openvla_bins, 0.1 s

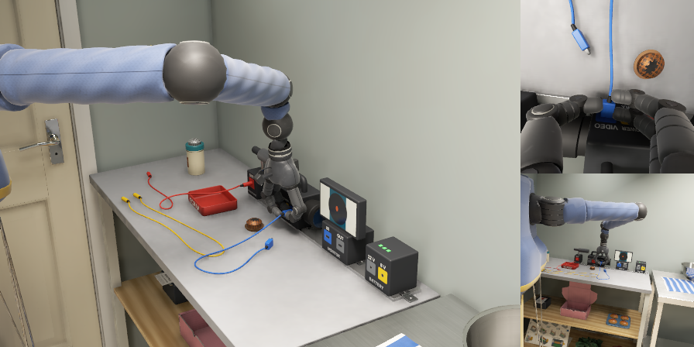R 69 115 1828, 10 89 44, -56 -32 77, 10, tips 0 -17 157, 15 14 159, -15 18 159. Camera 835, -3 -93 -37

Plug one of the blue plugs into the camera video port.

129 128 129 128 128 128 0 128 128 128 128 128 128 128 128 128
